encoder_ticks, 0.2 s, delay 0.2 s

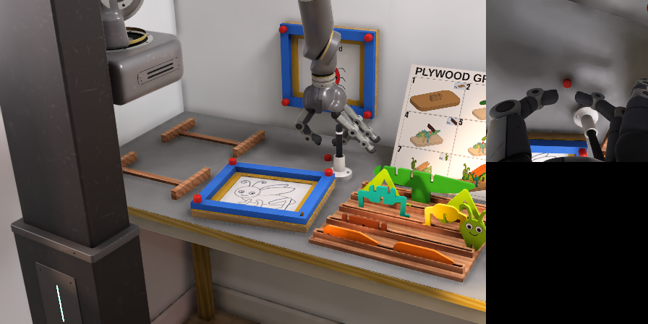R joints 27 77 26 78 138 -34 -73, 686 -91 51, 11 2 -99, 26 -97 1, 27, tips 0 -27 158, 30 122 159, 0 24 160, -30 125 157. Torso joints 953. Base. Camera -881 -1006 826, 72 55 -41, 59 -81 -6
2355,2926,2348,2941,3621,1659,1219,27,0,-27,158,30,122,159,0,24,160,-30,125,157,953,0,0,2048

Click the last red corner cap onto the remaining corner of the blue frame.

2365,2934,2355,2933,3623,1661,1212,28,0,-27,158,30,126,156,0,24,159,-30,125,156,953,0,0,2048
